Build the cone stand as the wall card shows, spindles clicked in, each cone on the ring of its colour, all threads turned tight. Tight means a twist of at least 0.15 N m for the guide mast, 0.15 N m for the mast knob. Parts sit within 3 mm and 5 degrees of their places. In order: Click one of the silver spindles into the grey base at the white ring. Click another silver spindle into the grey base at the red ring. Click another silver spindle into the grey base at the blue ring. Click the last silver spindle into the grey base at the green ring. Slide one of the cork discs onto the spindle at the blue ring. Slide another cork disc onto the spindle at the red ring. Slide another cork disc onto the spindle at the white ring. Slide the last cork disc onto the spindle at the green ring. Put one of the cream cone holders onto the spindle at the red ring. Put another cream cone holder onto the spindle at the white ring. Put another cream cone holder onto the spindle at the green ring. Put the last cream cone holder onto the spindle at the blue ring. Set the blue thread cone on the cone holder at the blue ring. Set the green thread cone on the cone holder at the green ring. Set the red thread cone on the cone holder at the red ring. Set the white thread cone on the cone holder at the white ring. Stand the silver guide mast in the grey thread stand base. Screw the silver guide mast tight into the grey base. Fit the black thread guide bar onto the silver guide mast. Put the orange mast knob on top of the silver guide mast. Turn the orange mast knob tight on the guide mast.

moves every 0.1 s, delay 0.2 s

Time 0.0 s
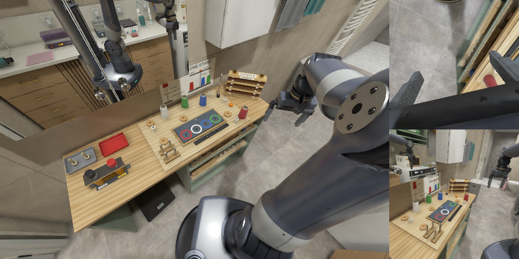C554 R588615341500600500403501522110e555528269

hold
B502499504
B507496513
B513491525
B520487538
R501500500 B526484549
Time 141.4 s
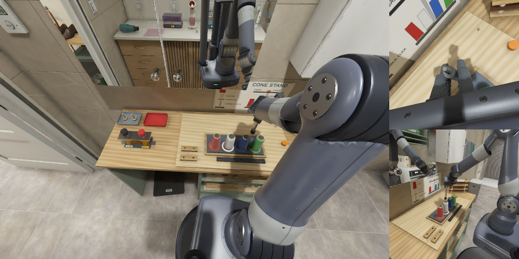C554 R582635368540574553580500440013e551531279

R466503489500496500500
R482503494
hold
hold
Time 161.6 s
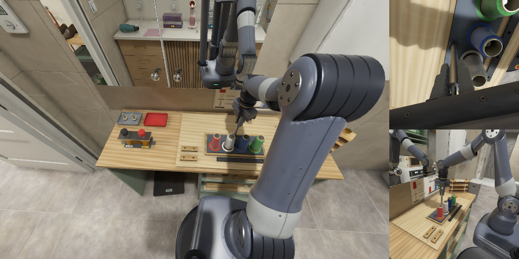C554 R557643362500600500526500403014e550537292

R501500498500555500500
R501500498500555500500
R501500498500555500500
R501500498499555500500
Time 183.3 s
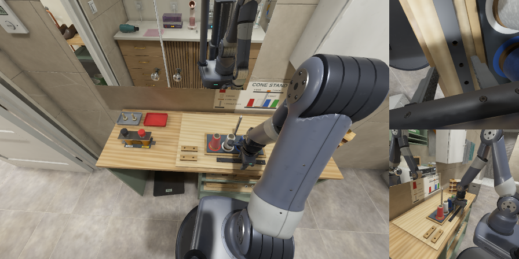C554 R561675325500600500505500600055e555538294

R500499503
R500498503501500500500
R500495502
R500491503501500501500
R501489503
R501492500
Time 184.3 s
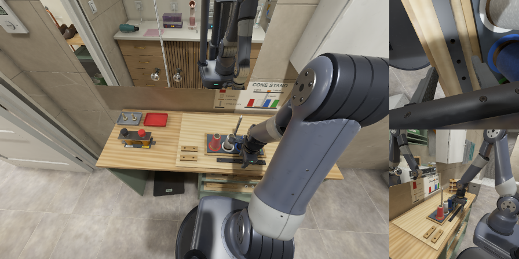C554 R561672325500600500505500600057e555536290

R500500500500501499488
hold
R500504500
R501507499
R501508499
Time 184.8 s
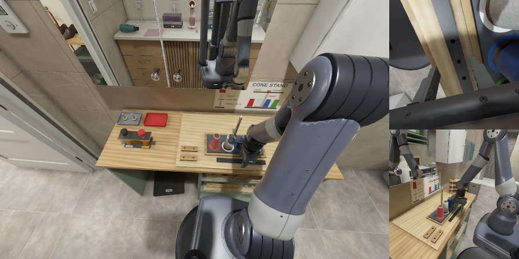C554 R561672325501600500506500600045e555537291

R500507499
R500505500
R500504500
hold
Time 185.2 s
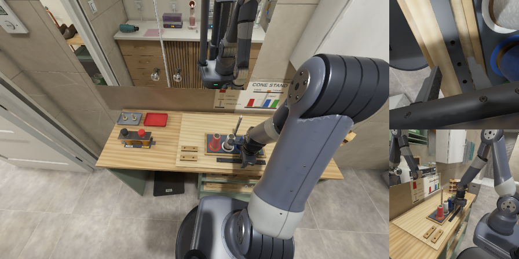C554 R562675325500600500506500600045e555538294

hold
R500499499500500500480
hold
hold
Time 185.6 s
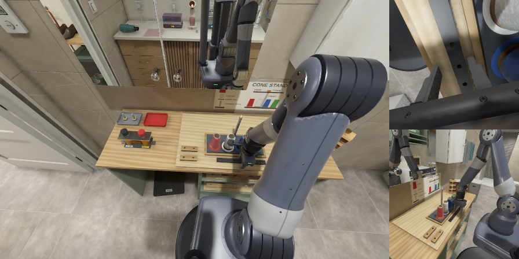C554 R561676325500600500506500600045e555539295

hold
hold
R501501499
R501502500500500500485
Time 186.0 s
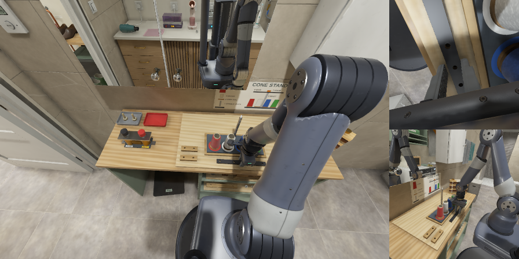C554 R561676325500600500506500600025e555539295

R500502500
hold
hold
hold
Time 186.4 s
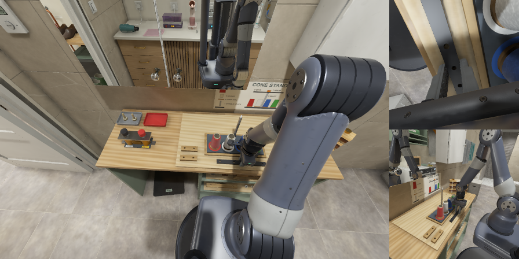C554 R562677325500600500506500600022e555539295

hold
R500488500
R499474502
R499462507
R498455512
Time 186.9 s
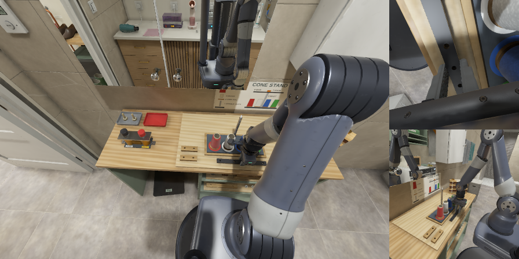C554 R561673325501600500506500600021e555538293

R498454517500500501500
R498456521
R501458524
R504459526
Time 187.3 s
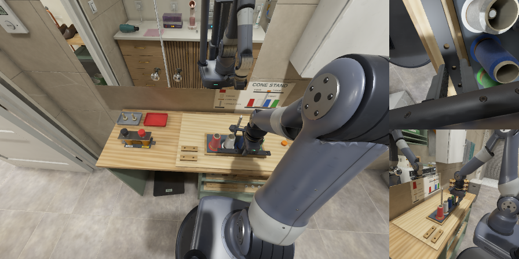C554 R560652333500600500506500600021e551530277

R504461530
R502464533
R499467534
R498468533
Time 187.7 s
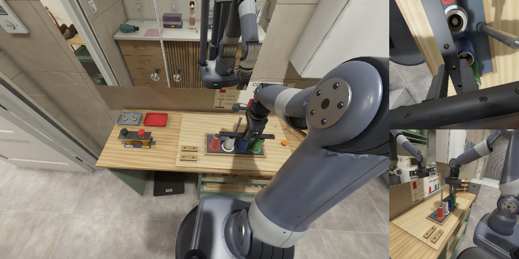C554 R561635346500600500506500600021e551530276

R498474528
R498480522
R498490512
R499496503
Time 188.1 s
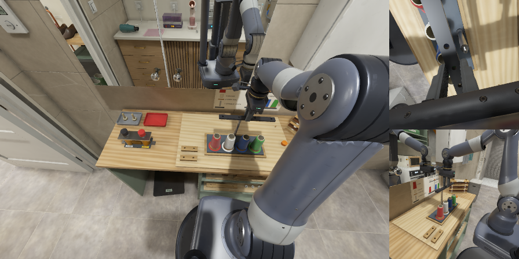C554 R561624357500600500506500600021e550531280

hold
hold
hold
hold
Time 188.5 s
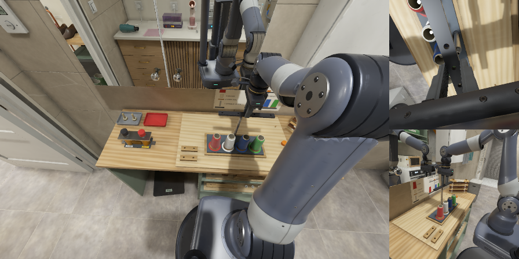C554 R560622359500600500506500600021e550532281

R501500499
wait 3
R496501503500499500500
R493503507500498500500
R493504507500498500500
R495504505
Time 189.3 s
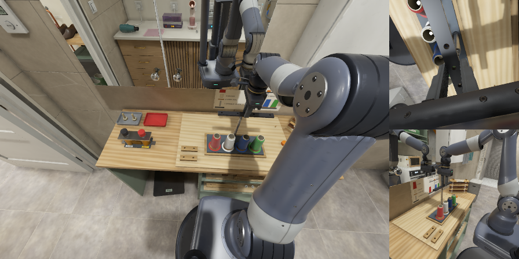C554 R559623360500600500505500600021e550532282

R498503502
R500504500
R500505499
R500505499
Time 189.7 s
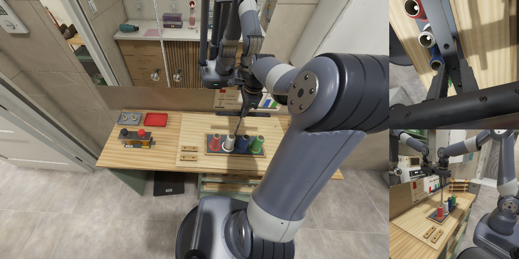C554 R557625362500600500504500600021e550533285

R501503499
hold
hold
R500504499
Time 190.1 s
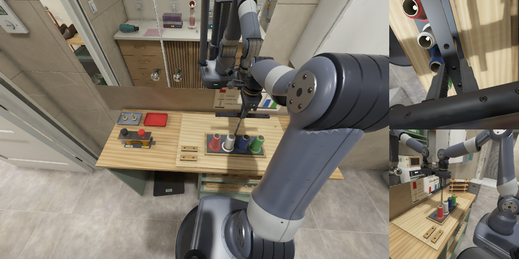C554 R557627362500600500504500600021e550534285

R500508499
R500508499
R501506499500500500511
hold
hold
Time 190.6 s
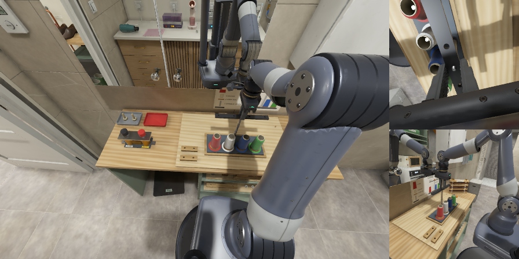C554 R557629362500600500504500600021e550534286

hold
hold
hold
hold
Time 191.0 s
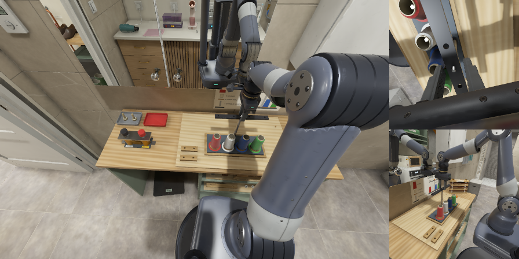C554 R557630362500600500504500600032e550534287

hold
R501489498500498500500
R505478495500496500511
R518478485501489500500
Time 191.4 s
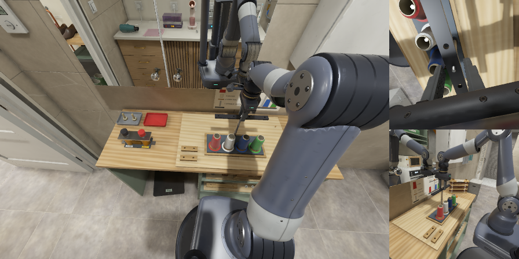C554 R557629362500600500503500600032e550534286

R531485476500480500500
R538494475500475500500
R540503479500472500500
R538509484500471500500
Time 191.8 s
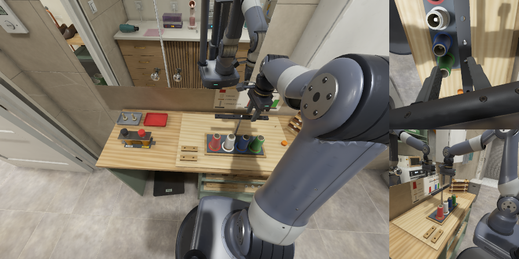C554 R569622354500600500477500597043e552531278

R536512488500471500500
R533515491500471499500
R531516492500472499500
R530517493500471500500
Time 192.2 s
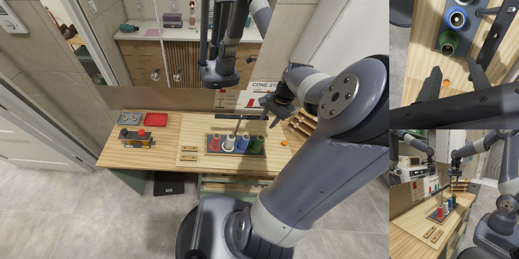C554 R583626349499600500442499581043e556531277

R529517494500471500500
R528519494500471499500
R526520494500471499500
R524523494500471500500
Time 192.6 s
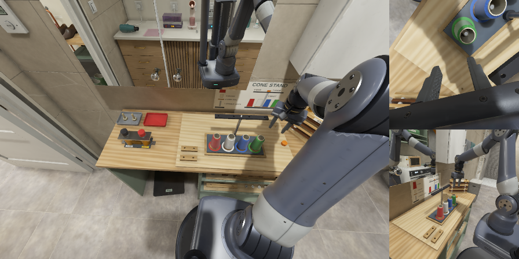C554 R597635346500600500410500544043e564534282

R522526494501471500500
R521528497501472500500
R521528502500472499500
R522529507500471499500
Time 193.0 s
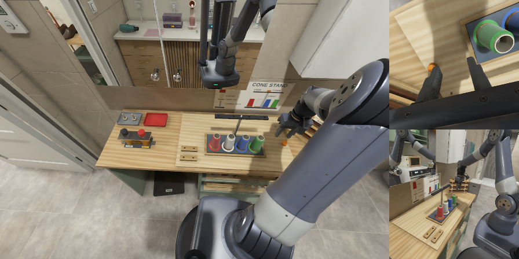C554 R607647344499600500400499502043e571538287

R524531510500471500500
R527532514500472500500
R529532516501473499500
R527528514501478499500
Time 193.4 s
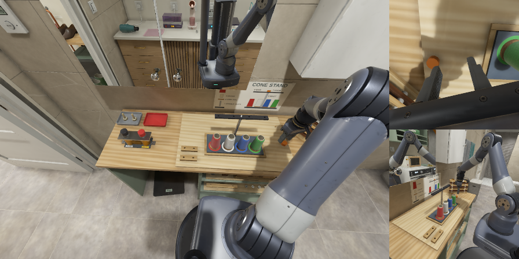C554 R616659348499600499406499465043e578544294

R521521511501486500500
R511511506500493500500
R503503502
hold
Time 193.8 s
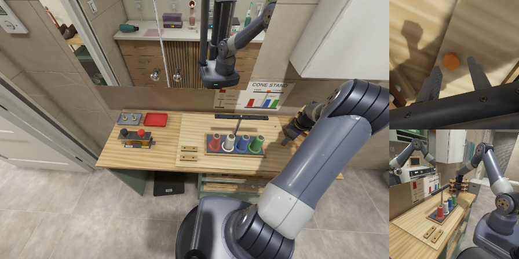C554 R627670353499600500420499440043e587556302

hold
hold
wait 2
R499498499
hold
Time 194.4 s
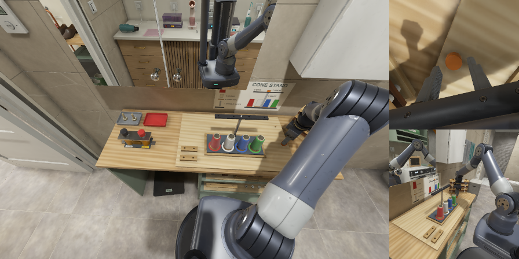C554 R627670354500600500420500439043e588557303

hold
hold
R500512499
R500522499
R500518499
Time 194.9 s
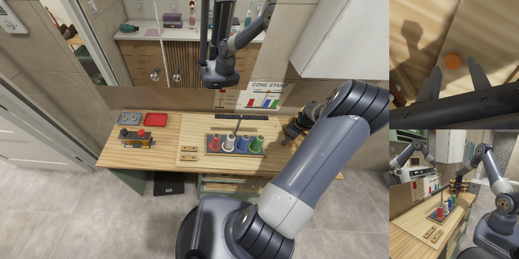C554 R627670354500600500420500439043e588558304

R500507500
R500502499
hold
hold
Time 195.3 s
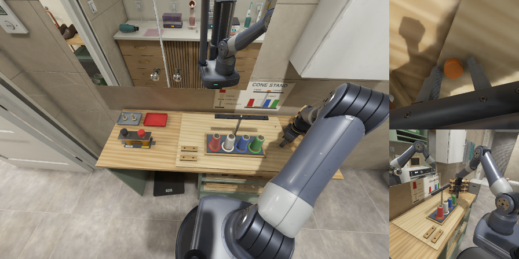C554 R627677354500600500420499439043e590560305

R499499500500500500474
hold
R500499499
hold
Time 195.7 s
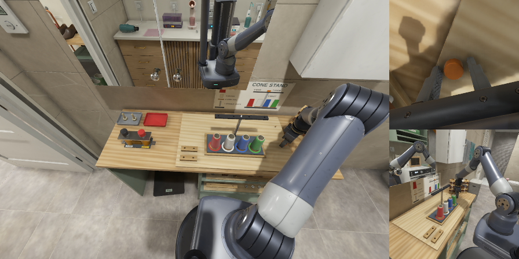C554 R627677354500600500420499440038e590560305

hold
hold
hold
R495485498501497500500
R489471495501492499500
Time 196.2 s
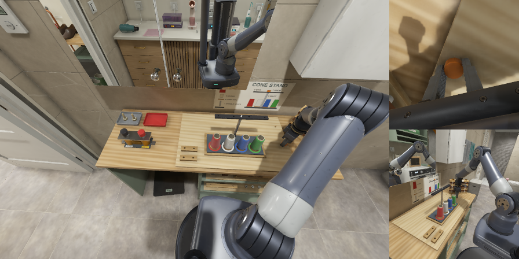C554 R627677354500600500420499439029e590560305

R479461492500486499500
R470460489500481500500
R465459489500476501500
R465460490500473501500
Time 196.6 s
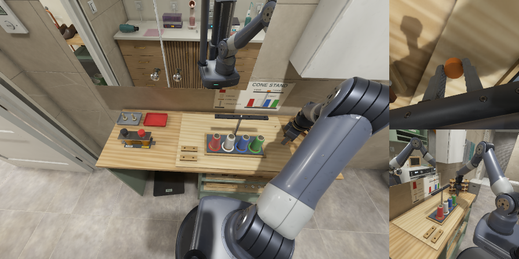C554 R620665352501600500431501428029e581549298

R465461493500471500500
R465462494500471500500
R464466496499471500500
R463469498499471501500
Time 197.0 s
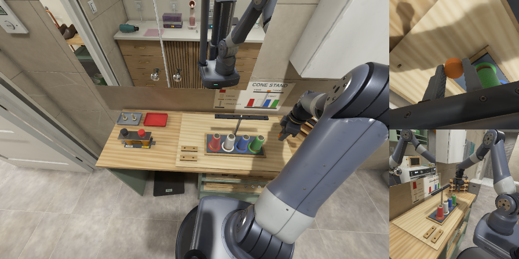C554 R607649348500600501461501408029e572540290

R460472500500470501500
R458474501501470501500
R455476504500471500500
R453477509500472500500
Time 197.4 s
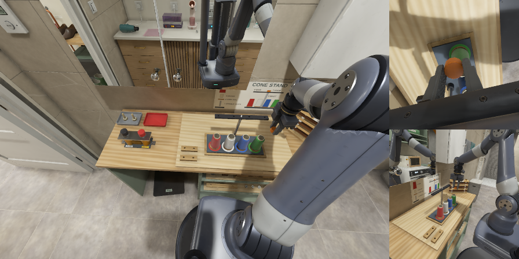C554 R588634347500600500510500401029e559532279

R454478516500475501500
R458478520500478501500
R467480521500483500500
R476484518500489500500
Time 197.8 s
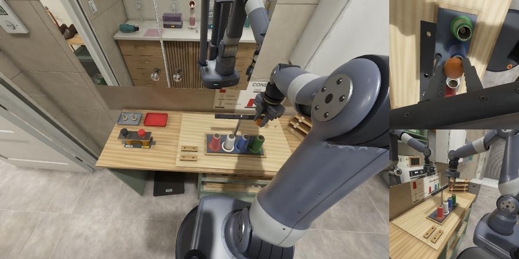C554 R568624352500600500548500412029e552531278

R488492510500495501500
hold
R500499499
hold
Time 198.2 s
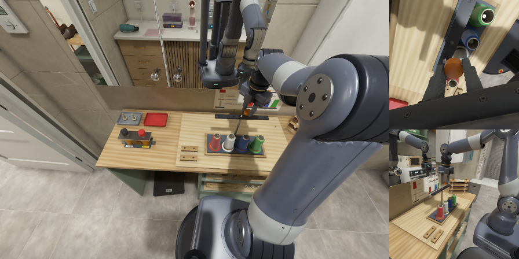C554 R560619358500600500561500420029e550531280

R500500500
R497506504
R493511508
R492514507
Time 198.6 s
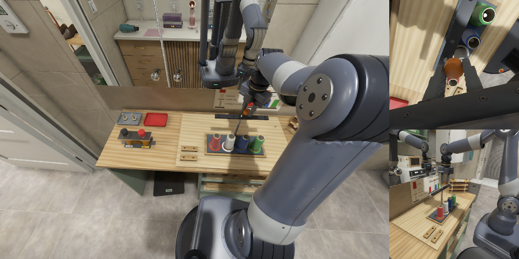C554 R559619359500600500560500420029e550532281

R494513504
R498509502
R500506500
R501505499
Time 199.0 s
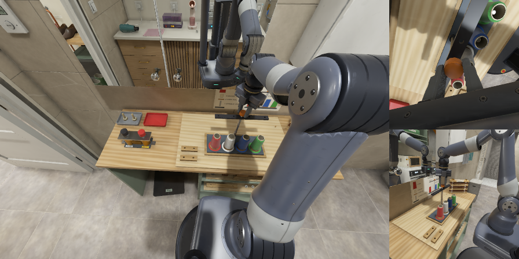C554 R556625362500600500560500420029e550533285

R500505499
R500507499
R501509499
hold
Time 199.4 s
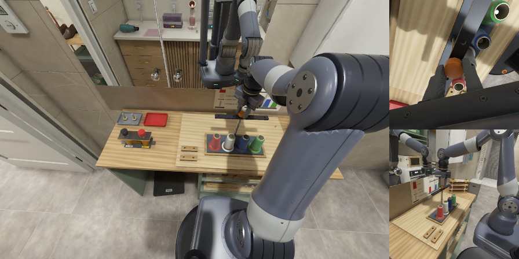C554 R556626362500600500560500420029e549533285

hold
R500505499
R500502499
R501501499
hold
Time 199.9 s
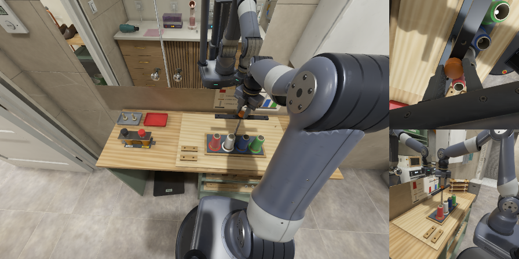C554 R556626362500600500560500420029e549533285

hold
hold
R500502499
hold
R501503499
hold
R500503499
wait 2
R501503500
hold
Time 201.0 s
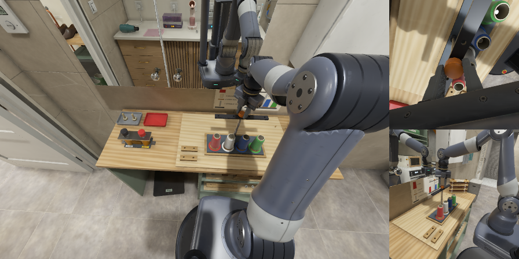C554 R556626362500600500560500420029e549533285

R501502498
hold
R501503498
R500503498
R499503498
hold
R499503498
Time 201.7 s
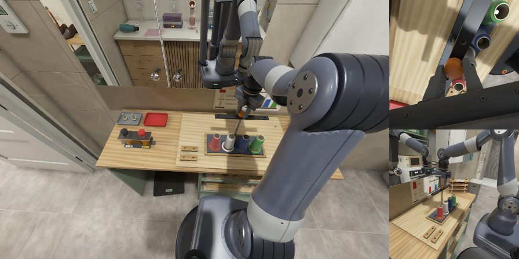C554 R556626362500600500560500420029e549533285

R498503499
R498503500
R499503500
hold
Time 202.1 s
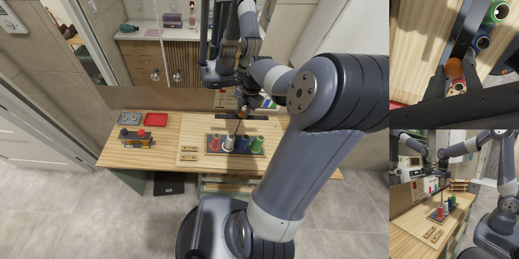C554 R556626362500600500560500420029e549533285

R500503501
R501503502
hold
R502502500
R503503500
